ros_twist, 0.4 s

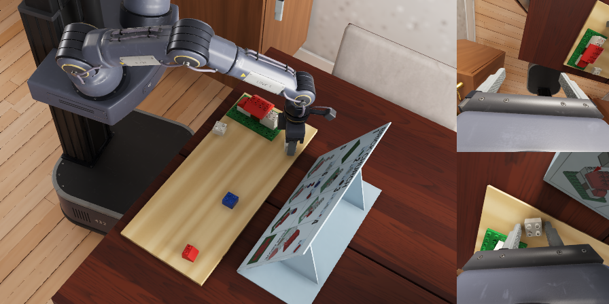R 616 -98 29, -1 -1 -100, 33 -94 0, 48. L 478 204 246, 0 0 -100, 0 -100 0, 110. Base. Camera 797 -1137 1391, -20 56 -81, 93 36 3

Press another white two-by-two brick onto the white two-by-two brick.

right_twist: {linear: {x: 0.001, y: -0.001, z: -0.005}, angular: {x: 0.02, y: 0.00, z: 0.00}}
right_gripper: {position: 0.000}
left_twist: {linear: {x: 0.000, y: 0.000, z: 0.000}, angular: {x: 0.00, y: 0.00, z: 0.00}}
left_gripper: {position: 0.110}
cmd_vel: {linear: {x: 0.000, y: 0.000}, angular: {z: 0.000}}
